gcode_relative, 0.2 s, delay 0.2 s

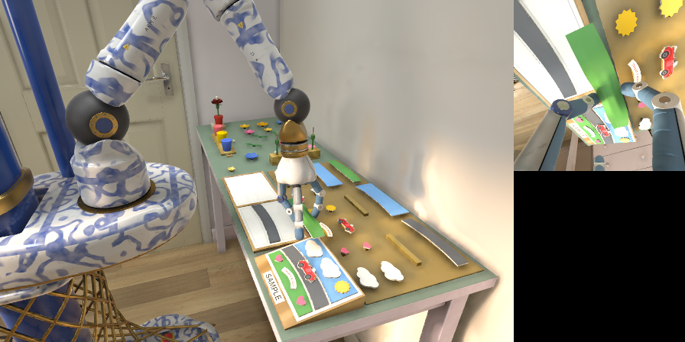R 443 -113 57, 2 -16 -99, 61 -78 14, 92, tips 0 -8 147, 36 21 146, -97 56 127. Base. Camera 191 -660 470, 25 86 -44, 96 -29 -3

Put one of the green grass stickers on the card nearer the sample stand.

G91 G1 X-36.3 Y24.9 Z-3.5 A0.0 B0.0 C0.0 S91.1
